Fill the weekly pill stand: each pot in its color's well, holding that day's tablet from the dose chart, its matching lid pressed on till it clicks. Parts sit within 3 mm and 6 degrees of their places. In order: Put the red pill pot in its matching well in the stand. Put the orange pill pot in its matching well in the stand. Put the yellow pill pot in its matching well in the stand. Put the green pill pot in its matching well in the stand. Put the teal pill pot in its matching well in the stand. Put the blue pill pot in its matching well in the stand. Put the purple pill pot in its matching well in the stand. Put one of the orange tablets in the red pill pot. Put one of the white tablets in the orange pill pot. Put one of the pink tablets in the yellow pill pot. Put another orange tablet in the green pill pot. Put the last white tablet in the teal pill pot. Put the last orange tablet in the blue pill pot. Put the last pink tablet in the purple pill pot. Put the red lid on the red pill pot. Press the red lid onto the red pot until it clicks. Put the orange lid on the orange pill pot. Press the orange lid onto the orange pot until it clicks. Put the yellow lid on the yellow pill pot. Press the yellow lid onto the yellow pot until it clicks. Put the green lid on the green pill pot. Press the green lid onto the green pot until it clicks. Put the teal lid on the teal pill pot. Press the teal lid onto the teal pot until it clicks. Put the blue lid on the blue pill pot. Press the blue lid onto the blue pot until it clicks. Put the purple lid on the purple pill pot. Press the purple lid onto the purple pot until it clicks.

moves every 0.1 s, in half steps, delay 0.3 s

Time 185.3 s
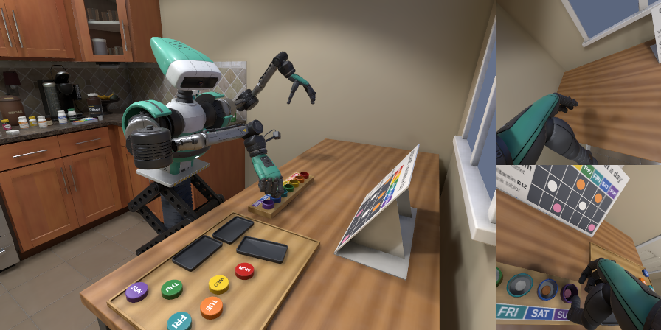C520 R519598452493599510559512420015t518526609i517570612m506543577r490540566l479539559e442545412 L565538584500600500400500501096t515512623i521394624m504394625r487393622l472396602e501541639

Rt498486499i505510498m501537508
Rt498493499i503503499m501519501
hold
hold
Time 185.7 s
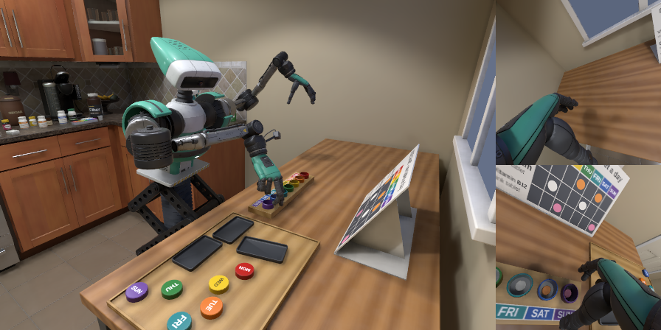C520 R519598452493599510559512420092t517493624i522604625m505595625r490540566l479539559e442545412 L565538584500600500400500501096t515512623i521394624m504394625r487393622l472396602e501541639

R494488480499496498500t500503501i500493501m500496500
R488480455499492498500t500508501i500488501m500490500e456490483
R480484427499488498500t500514501i500485501m500488500e431490477
R476492409498482497500t500513500i500487500m500488500
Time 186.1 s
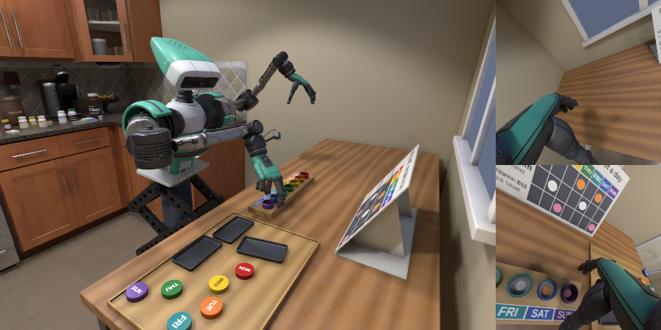C520 R519598451493599510559512421096t515488623i524605624m506606625r490540566l479539559e442545412 L565538584500600500400500501096t515512623i521394624m504394625r487393622l472396602e501541639

R473496401497476495500t499510500i500488500m500488500
R472502399498472497500t499511500i500494500m500488500
R474504398497470495500t500507500i500495500m500490500
R474506398497468495500i500496500m500495500
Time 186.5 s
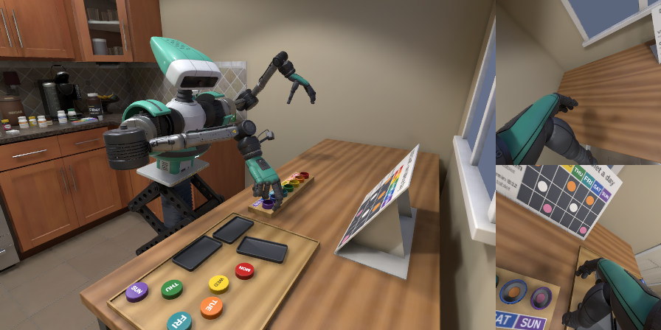C520 R514595435494599508568510428072t515503624i524587625m506591625r490540566l479539559e428544408 L565538584500600500400500501096t515512623i521394624m504394625r487393622l472396602e501541639

R472508399497466495500t500503500m500497500
R472510399496466493500t500501500i500499500
R474512398496468493500t500504500i500499500m500497500r500500498l500500499
R473514401497470495500t500499500m500499500r501500500l501500500
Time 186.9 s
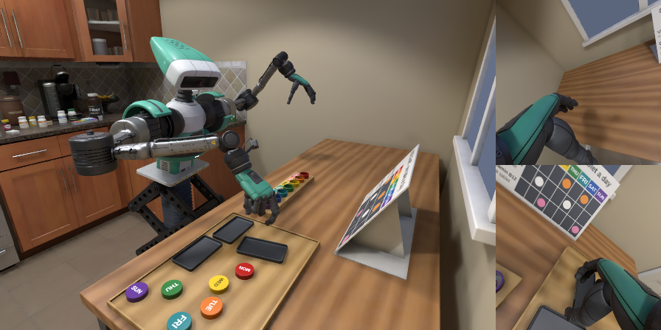C520 R508597410495600504585506448054t515511624i524580625m506580625r490540566l479539559e404547406 L565538584500600500400500501096t515512623i521394624m504394625r487393622l472396602e501541640

R475514404498474497500t500504500i500498500m500498500r500500499l500500499
R477514411498478497500t500501500i500500501m500501500r500500501l500500501
R481510429498484497500i500501500
R486508452498490497500i500501500
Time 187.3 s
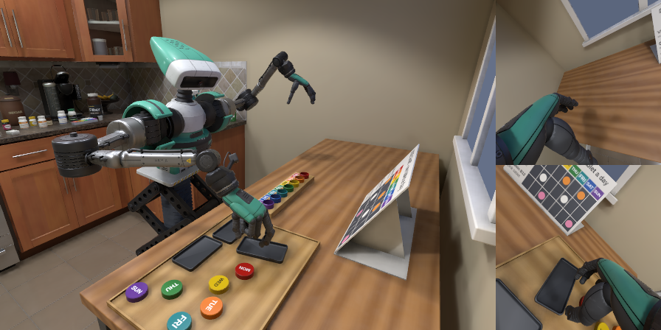C520 R503599391498600502594502466051t515513624i524579625m506578625r490540565l479539559e397548407 L565538584500600500400500501096t515512623i521394624m504394625r487393622l472396602e501541640

R494502475
R497500492
hold
hold
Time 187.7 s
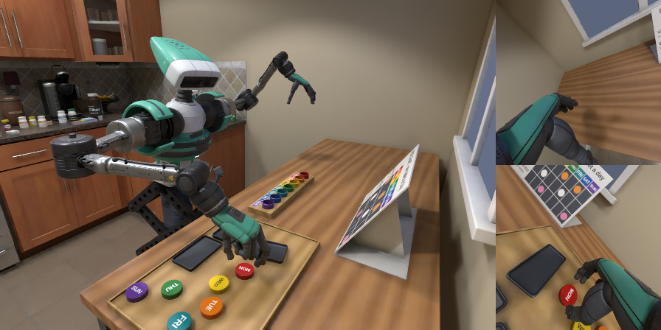C520 R499601377500600500597500476050t515514624i524579626m506579625r490540566l478539560e396549408 L565538584500600500400500501096t515512623i521394624m504394625r487393622l472396602e501541639

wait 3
R500514504
R501528509
R501534506
R501530502t500503500i500497500m500497500
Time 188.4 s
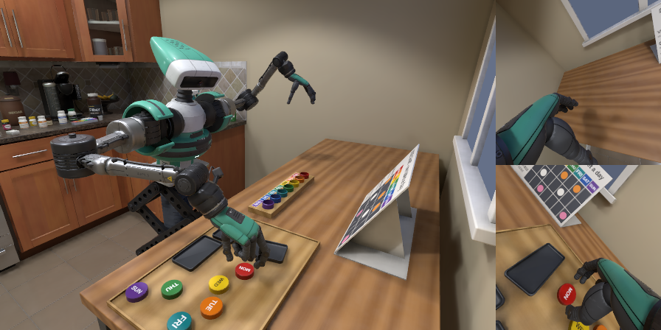C520 R499602377501600500597500476050t515514624i524579626m506579625r490540566l478539560e396549408 L565538584500600500400500501096t515512623i521394624m504394625r487393622l472396602e501541639

R500522500t500508500i500491500m500491500
R501512502t500512500i500488500m500488500
Rt500503500i500499500m500499500
R498506501t501509498i499499499m500499498r500500498l501500498
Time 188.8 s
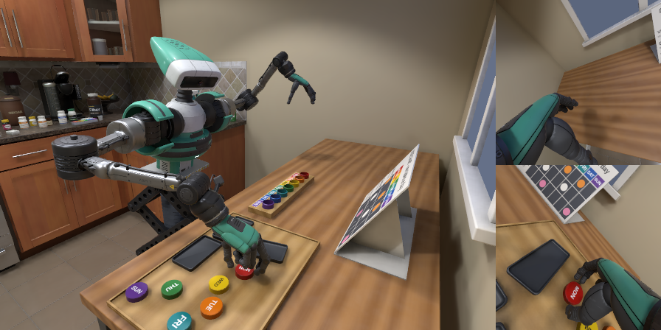C520 R499608378500600500597500476049t515515624i524579626m506579625r490540566l478539560e396550408 L565538584500600500400500501096t515512623i521394624m504394625r487393622l472396602e501541639

Rt502514497i499497499m500497498r500500497
Rt502515497i499494499m500494498l501500497
R500500500t501515498i499493499m500493499r500500497l501500497
R501476502m500492498r500500497
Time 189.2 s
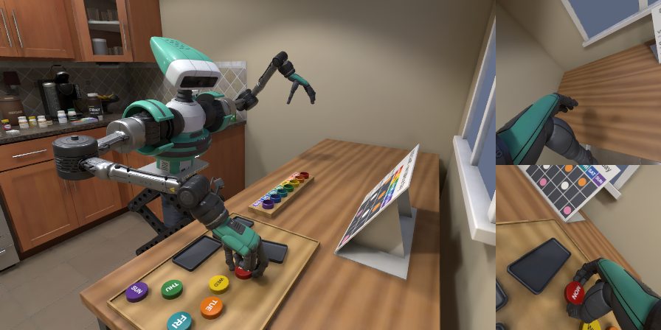C520 R499609378500600500597500476040t515519624i524574625m506574625r490540565l479539559e396550408 L565538584500600500400500501096t515512623i521394624m504394625r487393622l472396602e501541639

R505448508i499492498r500500497l500500498
R514430534t501514497r500500497l500500498
R524432561
R535454582i500493499m500493498r500501497l500501498e517486494
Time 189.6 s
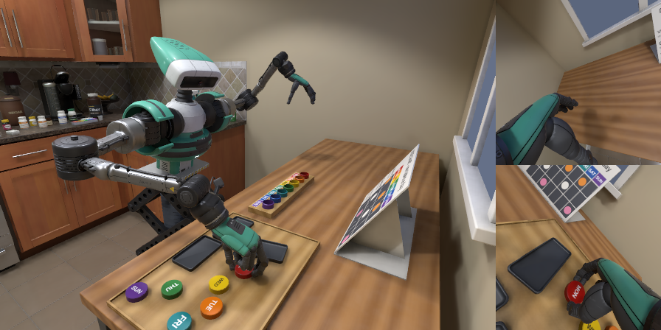C520 R500606378500600500597500476038t515520625i523574625m506573625r490540561l479539556e396550408 L565538584500600500400500501096t515512623i521394624m504394625r487393622l472396602e501541639

R542480594
R546492599
R545500602i499493499r499501498l500501498
R545500602
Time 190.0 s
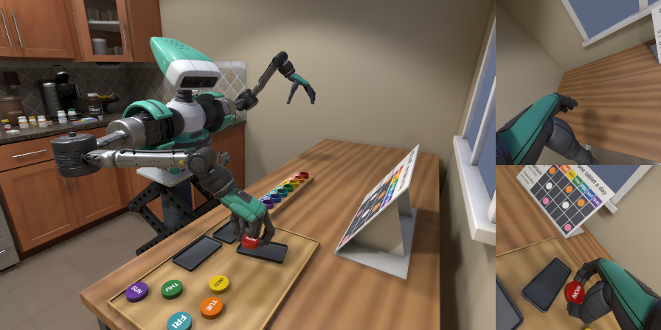C520 R504595390501600500597499476038t515520624i524573625m506573625r490540559l479539554e397548407 L565538584500600500400500501096t515512623i521394624m504394625r487393622l472396602e501541639

R545500602
R545500602r500502499l500501499e566492499
R545500602e573488504
R545500602e575490507
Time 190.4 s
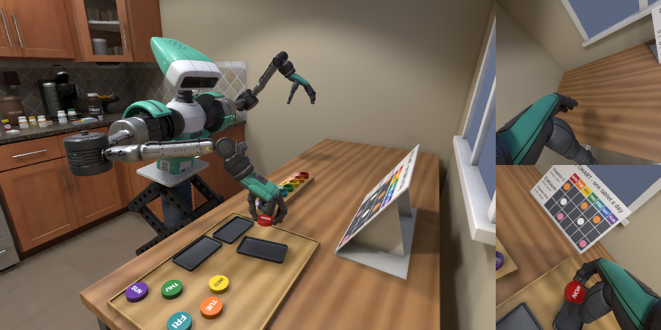C520 R515594411500600500597500476038t515520624i524573625m506573625r490541556l478541551e406547406 L565538584500600500400500501096t515512623i521394624m504394625r487393622l472396602e501541639

R543500603
R543504603
R545502602
R545504602
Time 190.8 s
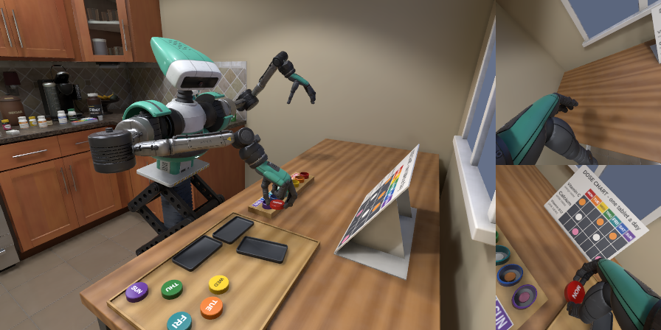C520 R525594434500600500597500477038t515520624i524573625m506573625r490543555l478542550e422545407 L565538584500600500400500501096t515512623i521394624m504394625r487393622l472396602e501541639

R545504602e589492541
R545504602500500500500e590492550
R543504603e587498556
R543508603e580500560
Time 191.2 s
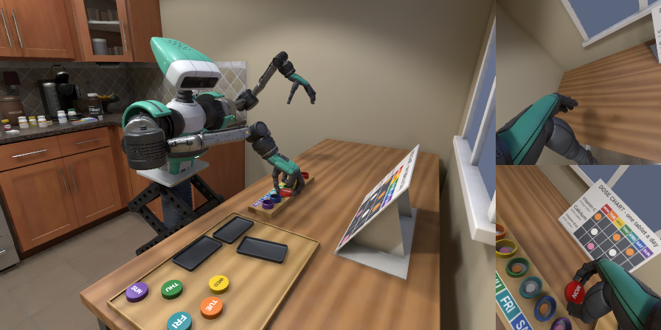C520 R536595459500600500597500477038t515520624i524573625m506573625r490543555l478542550e446545414 L565538584500600500400500501096t515512623i521394624m504394625r487393622l472396602e501541639

R545506602e575498566
R545506602
R542506601
R541506599502500499500
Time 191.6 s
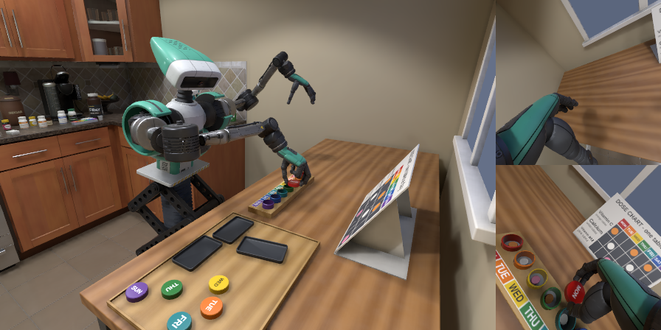C520 R545596478500600500597500477038t515520624i524573625m506573625r490543555l478542550e460544424 L565538584500600500400500501096t515512623i521394624m504394625r487393622l472396602e501541639

R539506591e552502583
R531504572
R522502550
R510500524
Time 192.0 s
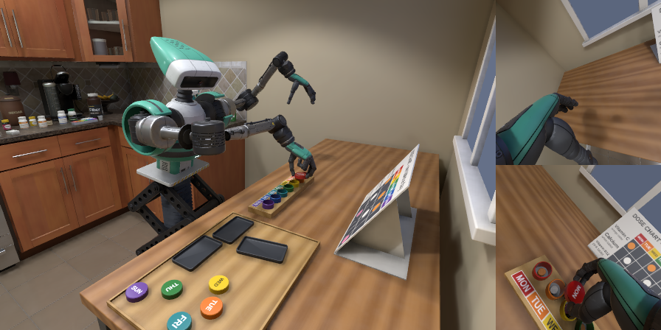C520 R555598500500600500597500477038t515520624i524573625m506573625r490543555l478542550e474545441 L565538584500600500400500501096t515512623i521394624m504394625r487393622l472396602e501541639

R501500506500500500500
hold
hold
hold
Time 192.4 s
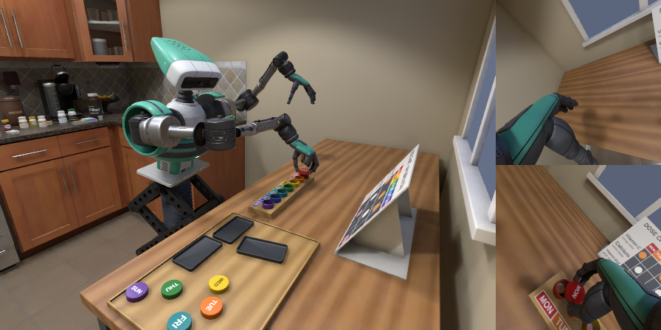C520 R560598512500600500597500477038t515520624i524573625m506573625r490543555l478542550e480546452 L565538584500600500400500501096t515512623i521394624m504394625r487393622l472396602e501541639

hold
hold
R506504517
R511508533
R510510527
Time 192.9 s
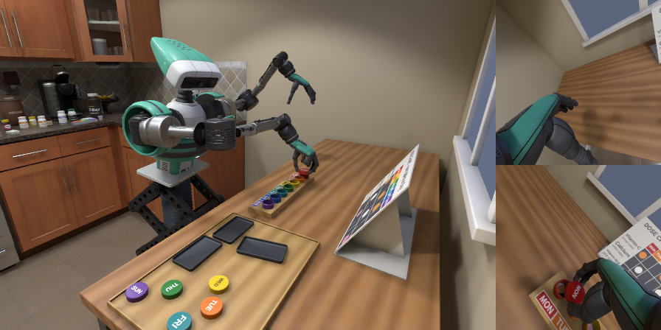C520 R560598512500600500597500477038t515520624i524573625m506573625r490543555l478542550e480546452 L565538584500600500400500501096t515512623i521394624m504394625r487393622l472396602e501541639

R504510510
R500510500
R499508498t502515497
R499506498e499518498
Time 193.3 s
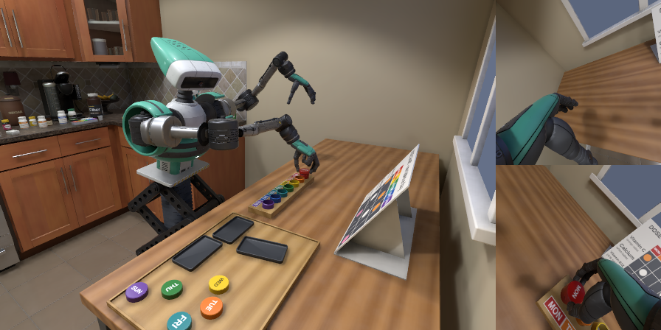C520 R562600517500600500597500477038t515520624i524573625m506573625r490543555l478542550e482547457 L565538584500600500400500501096t515512623i521394624m504394625r487393622l472396602e501541639

R500506500t502511498i499494499m500495499e499522498
Rt500504500i500498500m500498500e500512500
Rt499500500i500501500m500501500
Rt499499500i500501500m500501500
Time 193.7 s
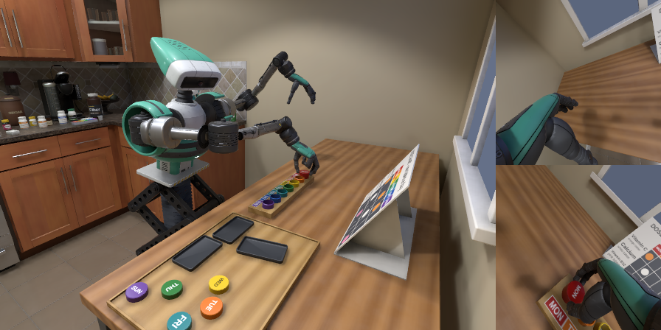C520 R562602516500600500597500477038t516520624i524573625m506573625r490543555l478542550e482549457 L565538584500600500400500501096t515512623i521394624m504394625r487393622l472396602e501541639

Rt499499500i500502500m500502500
Rt500498500i500502500m500502500
Rt500496500i500504500m500504500
Ri500502500m500503500r500499501l500500501
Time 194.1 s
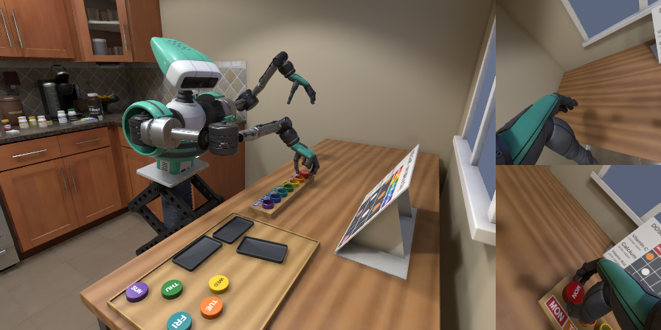C520 R562602516500600500597500477041t515518625i524575625m506575625r490543555l478542550e482551457 L565538584500600500400500501096t515512623i521394624m504394625r487393622l472396602e501541639

Rt500498500r500498504l500498504
Rl501497504
Rr500499506l501499503
Rl501500502
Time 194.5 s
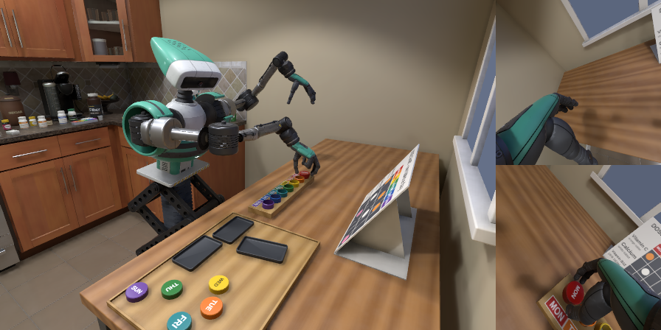C520 R562602516500600500597500477048t515515625i524578625m506578625r490543556l478542551e482551457 L565538584500600500400500501096t515512623i521394624m504394625r487393622l472396602e501541639

Rl500500502
Rr500500502
Rr500500502l500500502
R497498499r500500502
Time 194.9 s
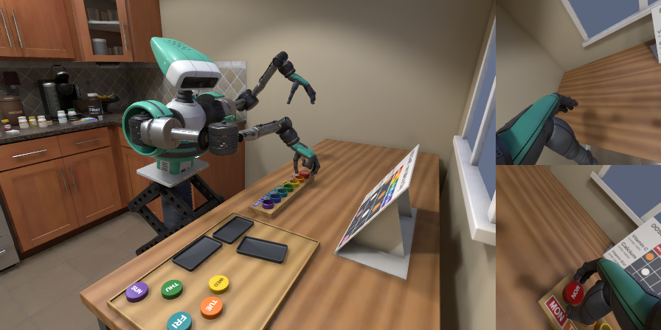C520 R562602516500600500597500477048t515515625i524578625m506578625r490541563l478540556e482551457 L565538584500600500400500501096t515512623i521394624m504394625r487393622l472396602e501541639

R497486499r500500502l501500502
R500474500t500504500i499497500m500497500r500499502l501499502
R500478500t500509500i499491500m500491500
R497490499t500513500i500488500m500488500l500500501
Rt500512500i500489500m500488500
Rt501510498i500495499m500495499r500500499
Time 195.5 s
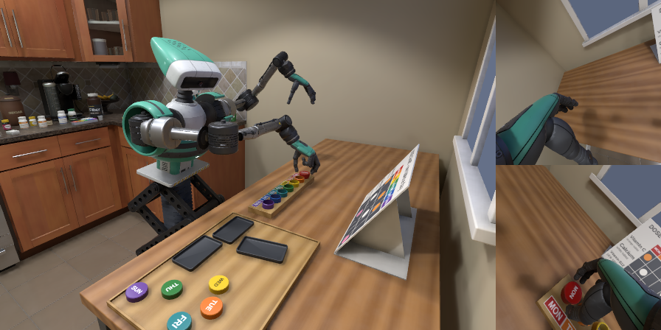C520 R562599516500600500597500477047t515515625i524577625m506578625r490541566l479539558e482549456 L565538584500600500400500501096t515512623i521394624m504394625r487393622l472396602e501541639

Rt500501500i500498500m500498500r500501500
Rt500504499i500497499m500497499r500500499
R500502500t501516495i499491498m500491497r500500498l500500498
Rt500502500i500499500m500498500r500499500l501500500
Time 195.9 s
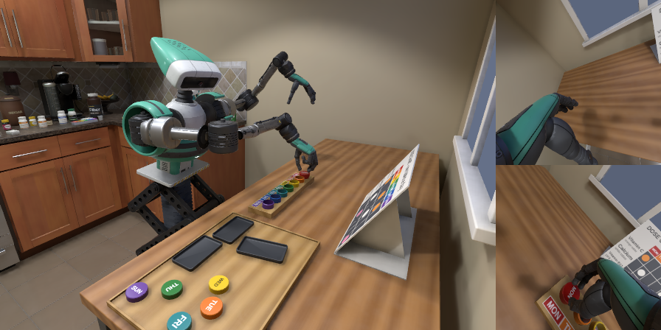C520 R562598516500600500597500477020t515529624i524565625m506565625r490540566l479539559e482549456 L565538584500600500400500501096t515512623i521394624m504394625r487393622l472396602e501541639

R498506501t501510497i499495499m500495499r500500499l500500499
R498510501t499491503i501504502m500504502r500500501l500500501
R500516500i500503501l500500501
R500520500
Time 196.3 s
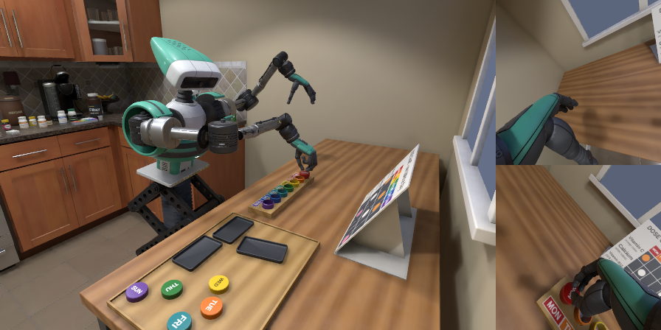C520 R562599516500600500597500477007t516538622i523560624m506560624r490540565l479539559e482549456 L565538584500600500400500501096t515512623i521394624m504394625r487393622l472396602e501541639

R499526498t500495501i500504501m500503501
R499532498t500494501i501505501
Rt500493501i501506501m500504501
Rt500492502
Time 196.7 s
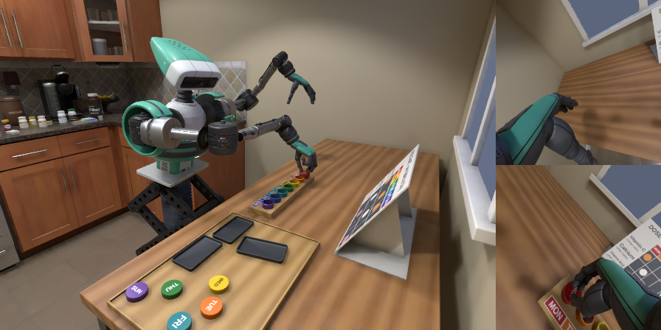C520 R562600517501600500597499477010t515535624i523560625m506561624r490540566l479539559e482550456 L565538584500600500400500501096t515512623i521394624m504394625r487393622l472396602e501541639

Rt500491502i501507502m501504502
Rt500490502m501505502
Rt500489503i501508503m501505503
Rt499488503i502508503
R499530498t499487503i502509503m500506503
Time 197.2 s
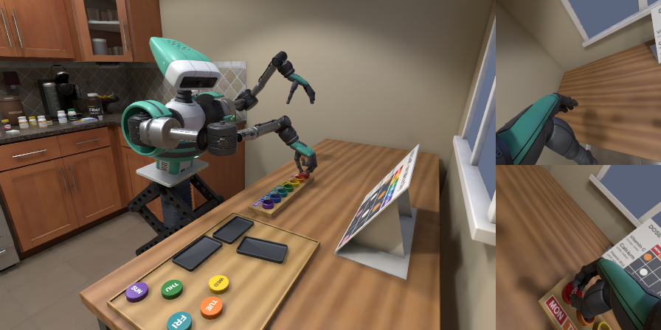C520 R561601517501600500597499477011t515535623i523560624m506561624r490540566l479539560e482551456 L564538584500600500400500501096t515512623i521394624m504394625r487393622l472396602e501541639

R499528498i502510502
R499518498t499486503i502511502
R499506498t499485503i502512502m500507503
R502494499t499486503
R499484494t500492500i501510501m500508502
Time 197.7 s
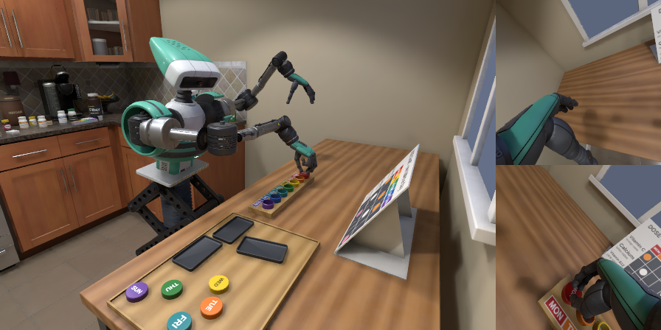C520 R562601517501600500597499477012t515534623i523560625m506562624r490540566l479539560e482551456 L564538584500600500400500501096t515512623i521394624m504394625r487393622l472396602e501541639

R490476476i499509500m500514501e490482476
R476474451t501495498i499508499m500511498e481482451
R465482425t500495499e467490424
R455494406t500496499i499502499e454498411
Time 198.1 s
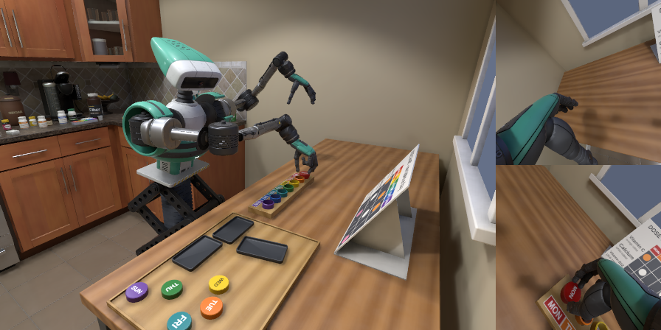C520 R561599516500600500597500477036t514520626i525572627m506569627r490540566l479539560e482550456 L565538584500600500400500501096t515512623i521394624m504394625r487393622l472396602e501541639

R454496397e443498409
R454498397e436500413
R452500398e430502419
R451498396498500501500e422502424
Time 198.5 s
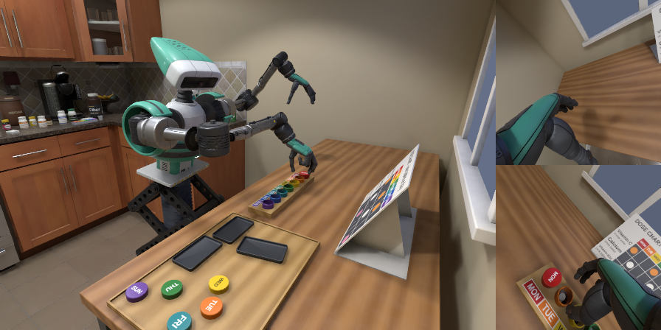C520 R554596501500600500597500477050t515515624i524580626m506579625r490540566l479539560e475548441 L565538584500600500400500501096t515512623i521394624m504394625r487393622l472396602e501541639

R451498396e417500432
R452500398e415500440
R452502398e413502448
R454500397e407502454
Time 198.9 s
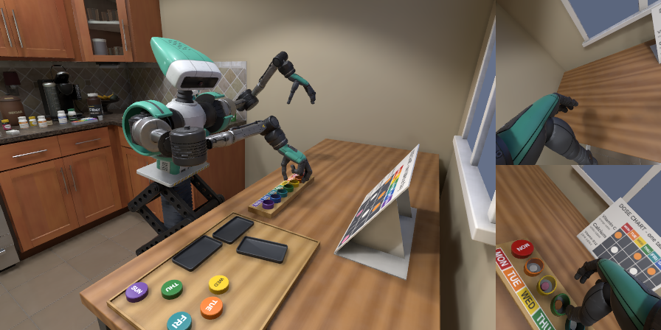C520 R544595479500600500597500477050t515514624i523580625m506580625r490540566l479539560e459548423 L565538584500600500400500501096t515512623i521394624m504394625r487393622l472396602e501541639

R454500397500500500500e408502463
R452502398e408502470
R452502398e411502478
R452500398e413500486
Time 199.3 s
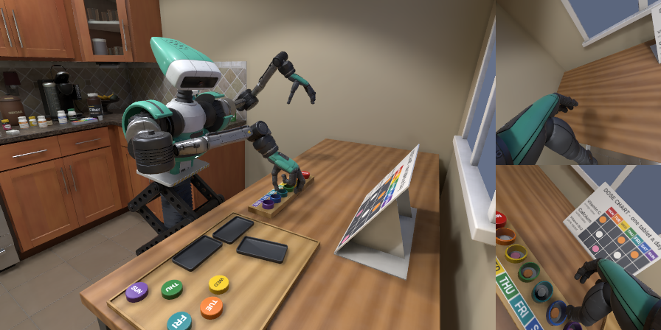C520 R533595456500600500597500477050t515514624i523580625m506580625r490540566l479539560e440548411 L565538584500600500400500501096t515512623i521394624m504394625r487393622l472396602e501541639

R451504399
R452506398
R452506398
R452504398
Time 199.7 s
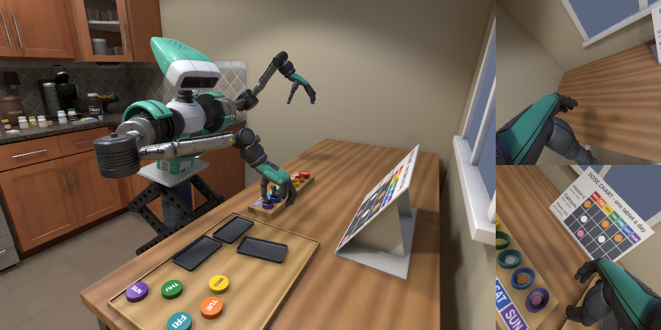C520 R523596434500600500597500477050t515514624i523580625m506580625r490540566l479539560e420548406 L565538584500600500400500501096t515512623i521394624m504394625r487393622l472396602e501541639

R452506398
R453506399
R453506399
R452506398
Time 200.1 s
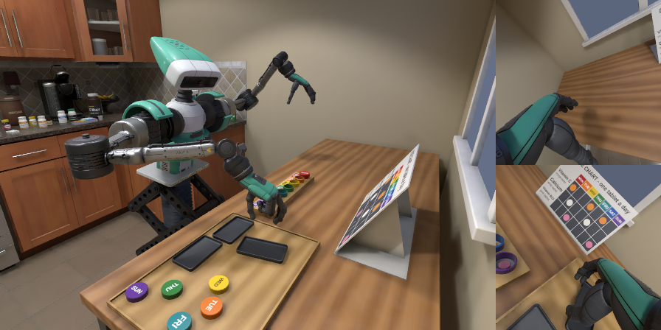C520 R512597412500600500597500477050t515514624i523580625m506580625r490540566l479539560e404549406 L565538584500600500400500501096t515512623i521394624m504394625r487393622l472396602e501541639

R452506398
R452508398
R453506399
R453506399
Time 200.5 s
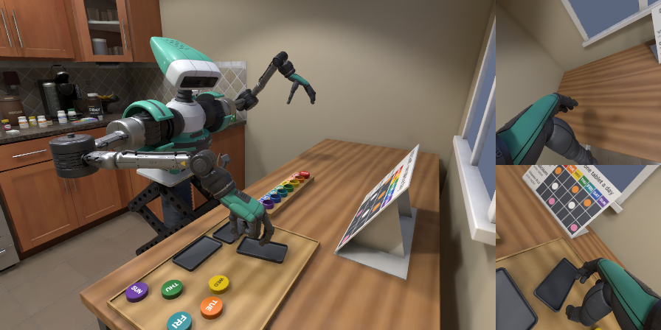C520 R500598387500600500597500476050t515514624i523580625m506580625r490540566l479539560e393549408 L565538584500600500400500501096t515512623i521394624m504394625r487393622l472396602e501541639

R455506403
R458506411
R467506429
R478504450
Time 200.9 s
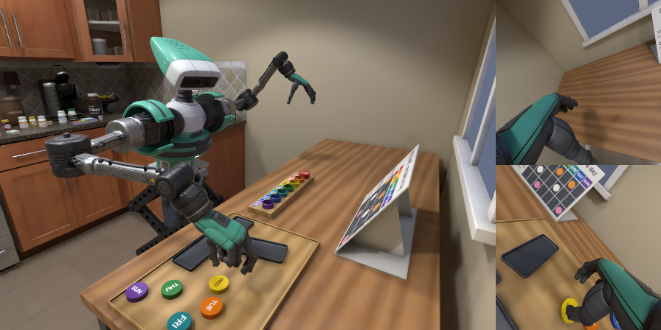C520 R491600367500600500597500476050t515514624i523580625m506580625r490540566l479539560e392549409 L565538584500600500400500501096t515512623i521394624m504394625r487393622l472396602e501541639

R490500476
hold
hold
hold
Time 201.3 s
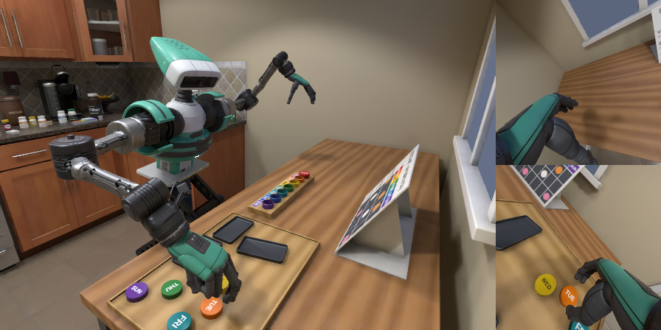C520 R483601351500600500597500476050t515514624i523580625m506580625r490540566l479539560e395550408 L565538584500600500400500501096t515512623i521394624m504394625r487393622l472396602e501541639

R498500501500498500500
hold
R500500500
hold
